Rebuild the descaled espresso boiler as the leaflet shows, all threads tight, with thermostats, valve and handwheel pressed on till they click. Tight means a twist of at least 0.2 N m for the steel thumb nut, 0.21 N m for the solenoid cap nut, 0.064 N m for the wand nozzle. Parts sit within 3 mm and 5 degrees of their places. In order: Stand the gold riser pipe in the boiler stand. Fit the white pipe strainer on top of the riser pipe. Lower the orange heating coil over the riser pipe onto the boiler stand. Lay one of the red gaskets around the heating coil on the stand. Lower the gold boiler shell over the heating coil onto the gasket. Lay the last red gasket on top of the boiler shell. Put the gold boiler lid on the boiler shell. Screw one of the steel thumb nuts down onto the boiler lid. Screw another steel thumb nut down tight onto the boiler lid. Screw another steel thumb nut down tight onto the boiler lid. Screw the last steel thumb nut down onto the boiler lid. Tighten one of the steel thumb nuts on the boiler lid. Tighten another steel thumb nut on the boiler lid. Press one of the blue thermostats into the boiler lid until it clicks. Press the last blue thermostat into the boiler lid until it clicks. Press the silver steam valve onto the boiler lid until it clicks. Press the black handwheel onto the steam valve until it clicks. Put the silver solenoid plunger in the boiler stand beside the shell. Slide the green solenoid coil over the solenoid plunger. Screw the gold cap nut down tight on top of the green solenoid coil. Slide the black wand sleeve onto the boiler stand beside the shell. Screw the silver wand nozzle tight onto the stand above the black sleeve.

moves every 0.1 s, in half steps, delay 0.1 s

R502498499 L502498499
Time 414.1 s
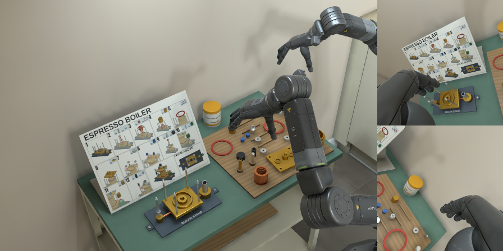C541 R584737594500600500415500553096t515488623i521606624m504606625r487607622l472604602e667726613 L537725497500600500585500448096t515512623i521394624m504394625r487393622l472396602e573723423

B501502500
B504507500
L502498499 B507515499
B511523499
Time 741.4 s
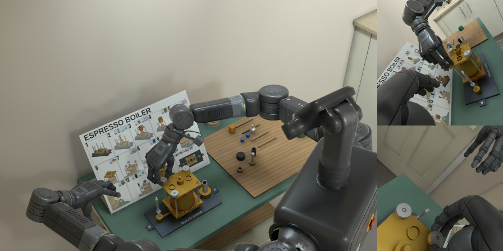C541 R465780503498600498421497438017t514531624i524562625m506563625r490540560l479539554e559733540 L423767464519596521439528426096t515512623i521394624m504394625r487393622l472396602e460733397

R503498499500580500500r500501498l500501498
R503498499500584500500
R501498498500590500500
R501498498500598500500t503515495r499501499l500501499
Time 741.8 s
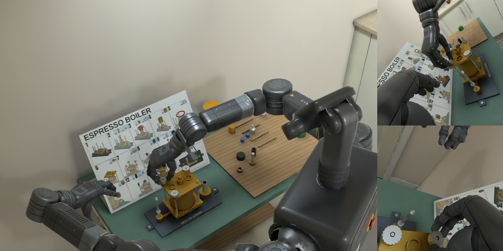C541 R465780503497600500400497491016t514531624i524562625m506563625r491541558l479540552e561731542 L422767464519596521439528426096t515512623i521394624m504394625r487393622l472396602e460733397

R501498498500608500500
R501498498500616500500
R500498500500622500500r500501499
R500498500500624500500e413512414
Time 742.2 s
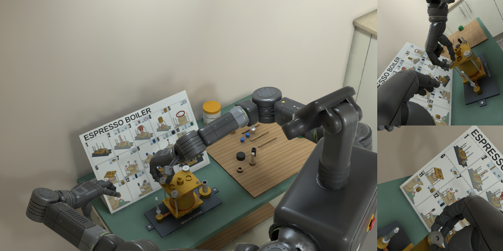C541 R465780502498600502421497561016t514531624i524562625m506562625r490542557l478541551e550734534 L423767464519596521439528426096t515512623i521394624m504394625r487393622l472396602e460733397

R501500498501622498500e412480411
R501500498501622498500e415442410
R500498500501620498500e424440406
R500498500500612500500t504516495m500494498r500501499e437456404
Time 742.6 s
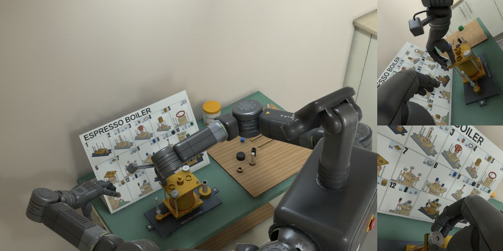C541 R465781502500600503495497600016t514531624i524561625m506562624r490542556l478541551e534731517 L422767464519596521439528426096t515512623i521394624m504394625r487393622l472396602e460733397

R500498500500574500500
R502496501
hold
hold
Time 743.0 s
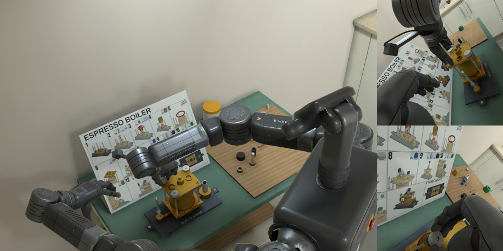C541 R465780502502600504547496588016t513531624i524561625m506563625r490543556l478541551e526725504 L422767464519596521439528426096t515512623i521394624m504394625r487393622l472396602e460733397

hold
Rt503508498i499495499m500496499
R502498501500496500500t500499500i500499500m500499500
R503498499500484500500i500501500m500501500
R503498499499466502500t500499500i500502500m500502500e513488530
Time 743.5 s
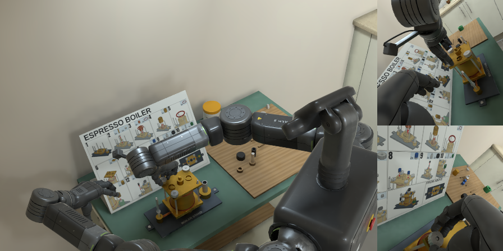C541 R465780502502600503546496589018t513530624i524562626m506563625r490543556l478541551e526725504 L422767464519596521439528426096t515512623i521394624m504394625r487393622l472396602e460733397

R503498499499432502500t500499500i500502500m500502500e526462556
R503498502500400500500t500497500i500502500m500502500
R506498501500384500500
R506498501498382499500
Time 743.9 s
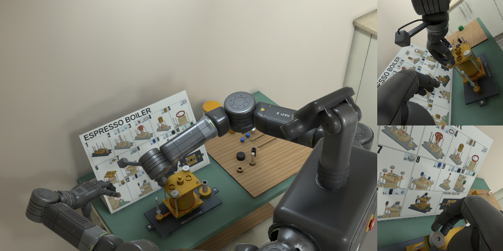C541 R464780502500600504503496600022t513528624i524564626m506566625r490543556l478541551e531719515 L422767464519596521439528426096t515512623i521394624m504394625r487393622l472396602e460733397

R506498501498382499500t501500500i500502500r500498504l500500502
R504498500500378500500m501501500l500499503e580484578
R504498500499380502500r500498507l500498506
R503496502499382502500t501499501e576488557
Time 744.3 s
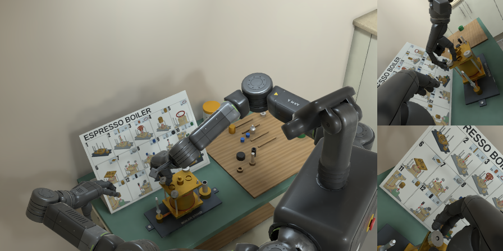C541 R465781502498600503427497568025t514527624i524567626m506567625r490541559l478541553e546716532 L422767464519596521439528426096t515512623i521394624m504394625r487393622l472396602e460733397

R503498502499402502500r500500504l500500503
R501496503499420502500r500500502l501500502
R502498501497428501500r500500502
R499496502497432501500
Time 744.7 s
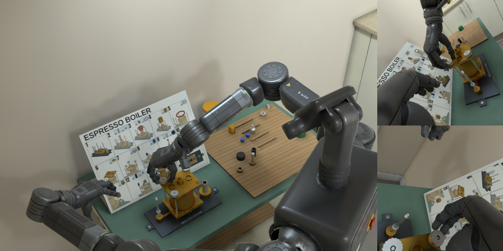C541 R466781502497600501400497502027t515526625i524567626m506567625r490541564l478540558e558714541 L423767464519596521439528426096t515512623i521394624m504394625r487393622l472396602e460733397

R499496502499434502500r500500501l500500501
R499496502501434503500l500500501
R502498501500434500500e492570493
R501498498500424500500e478594478
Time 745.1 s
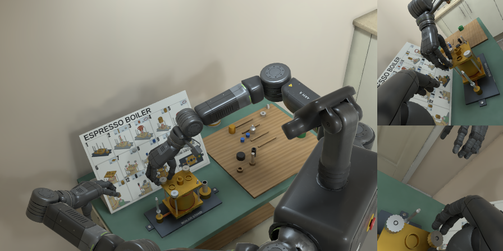C541 R465780503497600499410497456027t515526625i524567626m506567625r490541565l479539559e559717542 L423767464519596521439528426096t515512623i521394624m504394625r487393622l472396602e460733397

R502500501500414500500e461598459
R502498501499406502500
R503500499500402500500
R501496498502404501500i499500500
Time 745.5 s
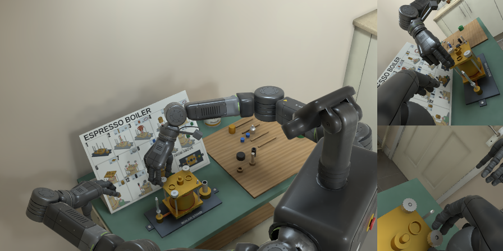C541 R465781503499600496449496414027t515526625i524567626m506567625r490541566l479539559e552734535 L422767464519596521439528426096t515512623i521394624m504394625r487393622l472396602e460733397

R502496497502434501500
hold
R503496502502494501500
hold
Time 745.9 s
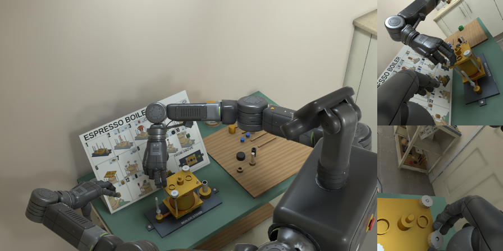C541 R465781502500600496492496400027t515526625i523567626m506567625r490541566l479539559e540732524 L422767463519596521439528426096t515512623i521394624m504394625r487393622l472396602e460733397

hold
R502498501500502500500t500507500i500493500m500495500
hold
R503498499500502500500t500506500i500493500m500494500
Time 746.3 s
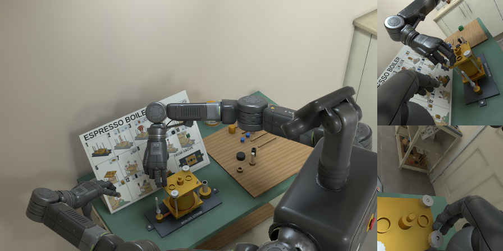C541 R465780503500600496493496400025t515527625i523566626m507566626r490541566l479539559e539732524 L422767464519596521439528426096t515512623i521394624m504394625r487393622l472396602e460733397

R503498499502504501500t500502499i500496499m500499499
R503498502502510501500t501509497i499494498m500497498
R503498502500522500500t502516495i499492497m499494497r500500497l500500497
R503498502500554500500t502520493i498489496m499492497l501500497
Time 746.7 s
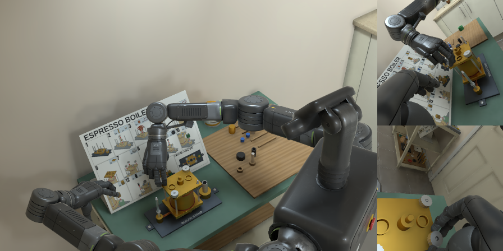C541 R465780503499600497489497401019t515529625i524563626m507563625r490541566l479539559e541732525 L422767464519596521439528426096t515512623i521394624m504394625r487393622l472396602e460733397

R504498500500584500500t503519494r500500497
R504498500500596500500r500500497l501501498e582506563
R504496500499590502500l501501498
R503496499499586502500r500500497l500500498
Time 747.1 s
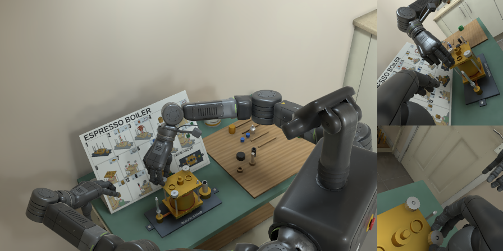C541 R465781503499600498443497418016t514531624i524563626m506562625r490541562l479540556e554735536 L423767464519596521439528426096t515512623i521394624m504394625r487393622l472396602e460733397

R503498499500584500500r500500497l500500498
R504498498500582500500
R504498498500582500500r500501497l500501498e507496504
R501498498500586500500
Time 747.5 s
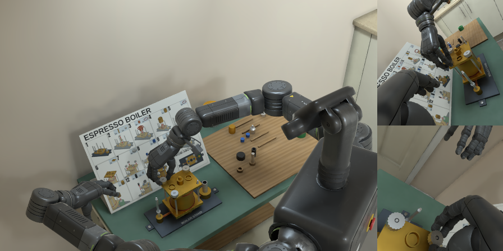C541 R465781503497600499407497464016t514531624i524563626m506562625r490541559l479540553e561731542 L423767464519596521439528426096t515512623i521394624m504394625r487393622l472396602e460733397

R501498498500590500500
R501498498500596500500r499501499l500501499
R501498498500608500500
R499498497500618500500t503516495m500494498r499501499e422512439
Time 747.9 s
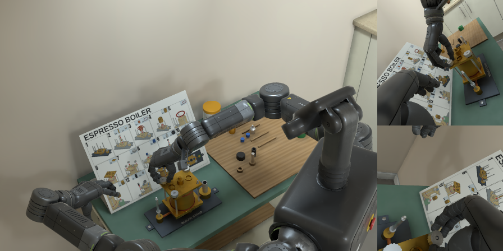C541 R465781503497600501404497526016t514531624i524563626m506562625r490542557l478541552e558733539 L423767464519596521439528426096t515512623i521394624m504394625r487393622l472396602e460733397

R498498499500622500500t503518494r500501499
R498498499501622498500e411508413
R499498497501622498500e412476411
R498498499501622498500e415440410
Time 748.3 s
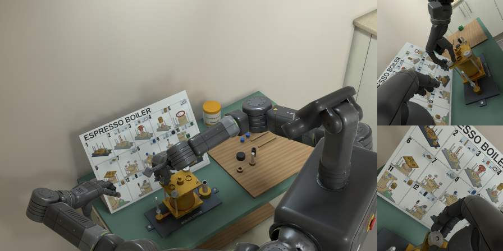C541 R465781502498600502455497589017t513531624i524562626m506562625r490543556l478542551e542736525 L423767464519596521439528426096t515512623i521394624m504394625r487393622l472396602e460733397

R500498500501620498500e426440407
R499496502501610498500t506519494m500493497e440458406
R502496501500568500500
R502496501
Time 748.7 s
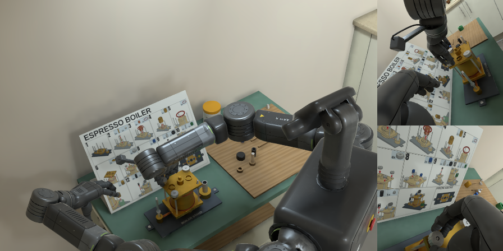C541 R465781502501600504535496594017t513531624i524562626m506562625r490543556l478542551e527726507 L422767464519596521439528426096t515512623i521394624m504394625r487393622l472396602e460733397

hold
hold
R502496501498500499500t506518495
Rt503509498i499495499m500497499
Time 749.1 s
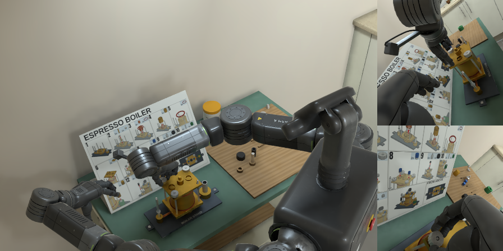C541 R465781502501600504546496589017t513531624i524562626m506562625r490543556l478542551e526726505 L423767464519596521439528426096t515512623i521394624m504394625r487393622l472396602e460733397

R502498501498496499500t499500500i500501500m500501500
R502498501498484499500t500499500
R502498501498466499500t500498500i500501500m500502500e513486526
R502498501499432502500t500498500i500502500m500502500e525462553
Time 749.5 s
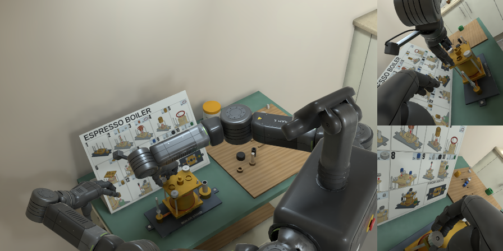C541 R465781502502600504542496591020t513529625i524564626m506564625r490543556l478542551e526726506 L422767464519596521439528426096t515512623i521394624m504394625r487393622l472396602e460733397

R504498500499400502500t500497500i500503500m500503500
R507498499498386499500i500503500m500503500
R507498499498384499500t501498500i500503500m500502500r500499502l500499501
R504496500500382500500r500499504l501498503e574480584
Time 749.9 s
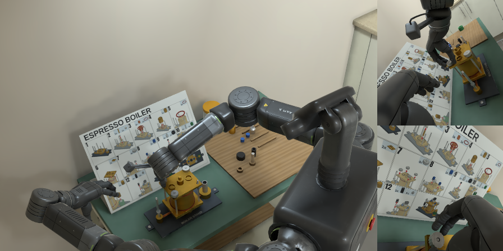C541 R465781502499600503481497598026t513526625i524566626m506567625r490543556l478542551e534719520 L422767464519596521439528426096t515512623i521394624m504394625r487393622l472396602e460733397

R504498500500382500500t502500500l501498506
R504498500500382500500r500499506l500500504e581488569
R504498500499384502500l500500502
R503498502497402501500r500498503l500500502
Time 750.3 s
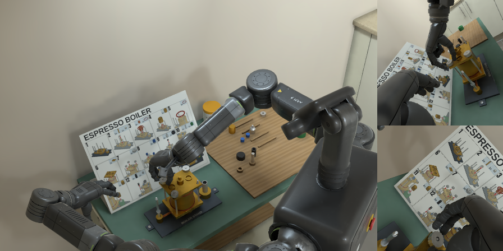C541 R465781502498600502414497551026t515527624i524568626m506568625r490541561l479540556e550716536 L422767464519596521439528426096t515512623i521394624m504394625r487393622l472396602e460733397

R503496502497416501500r500500502e537492523
R501496503497426501500r500500502l500500502
R499496502499432502500
R499498502499434502500r500500501
